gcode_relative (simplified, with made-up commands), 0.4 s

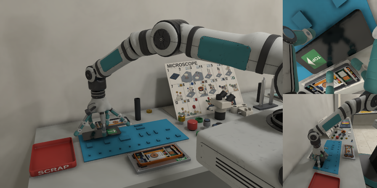R 740 257 38, 0 0 -100, 99 -14 0, 91, tips 0 -54 147, 112 -37 129, 32 43 146, -31 43 146, -112 -36 129. Base. Camera -198 530 501, 85 -43 -31, -46 -88 -4

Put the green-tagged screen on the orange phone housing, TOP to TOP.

G91 G1 X1.6 Y1.9 Z-8.7 A-0.2 B0.4 C0.0 S91.4
